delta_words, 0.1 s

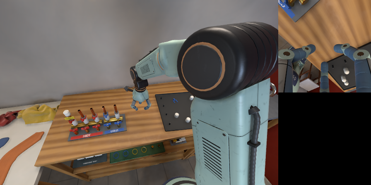R 10 534 413, 2 100 1, 82 -3 58, 45, tips 0 -31 147, 27 16 147, -26 15 147. Base. Head -11 45. Camera 1561, 0 71 71, 100 0 0

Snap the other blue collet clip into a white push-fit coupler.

R right 38 down 6 away 25 cw 12 close 1t500500500i500500500m500500500 B500500500
